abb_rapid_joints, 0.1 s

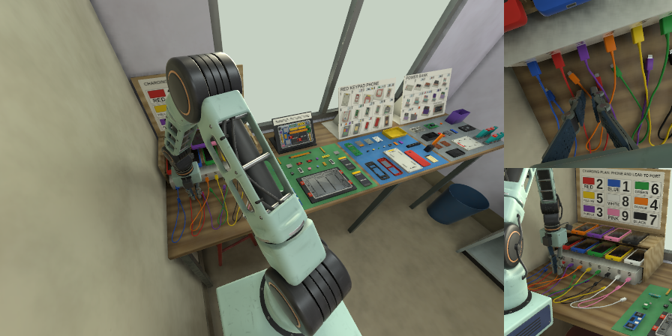R joints -18 44 8 102 -14 32 36, 509 199 35, 7 0 -100, -3 -100 0, 14. Torso joints 372. Base. Camera -4 110 708, 64 -22 -74, -32 -95 0
MoveAbsJ [-17.7,44.0,7.6,101.7,-13.6,31.6,36.1], vmax, fine, tool0;
g_MoveTo 13.7;
Set_torso [372.3];
Set_base [0.0,0.0,0.0];

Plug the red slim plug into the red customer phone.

MoveAbsJ [-17.3,44.6,7.5,101.8,-13.8,30.7,35.7], vmax, fine, tool0;
